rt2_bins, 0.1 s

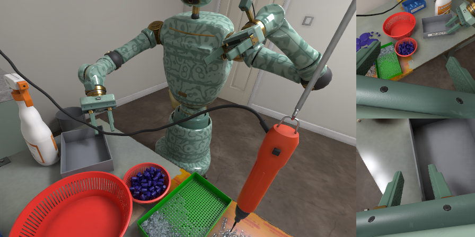R 683 13 802, 31 64 -70, 90 -44 -1, 42. L 466 285 1077, 80 -34 -50, -54 -76 -35, 110. Camera 953 473 1177, -72 -44 -53, -57 81 10

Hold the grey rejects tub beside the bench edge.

0 130 132 121 128 127 128 165 128 128 128 128 128 128 0
